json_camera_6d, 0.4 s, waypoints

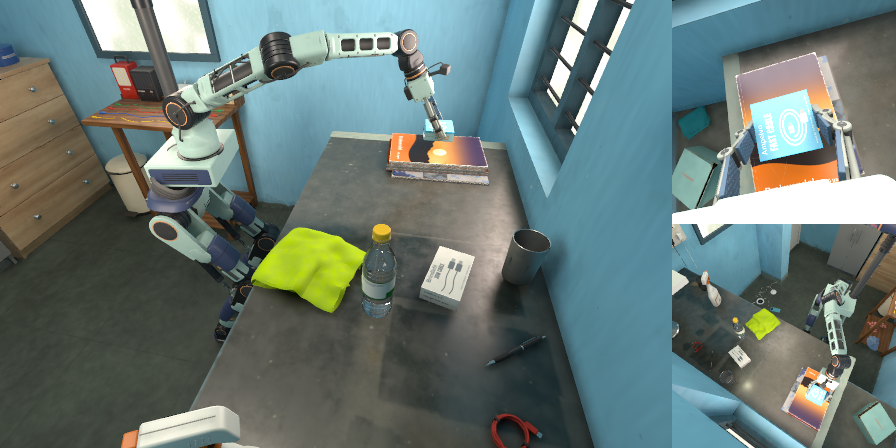R 332 -309 1121, 51 71 48, -18 64 -75, 87. Base. Camera 614, -3 -76 -64
{"arm": {"position": [0.332, -0.309, 1.121], "rotation": [0.839, -0.301, -0.453, -0.177, 0.636, -0.751], "gripper": 0.087}, "base": [0.000, 0.000, 0.000]}

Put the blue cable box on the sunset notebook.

{"arm": {"position": [0.331, -0.282, 1.144], "rotation": [0.839, -0.301, -0.453, -0.177, 0.636, -0.751], "gripper": 0.077}, "base": [0.000, 0.000, 0.000]}
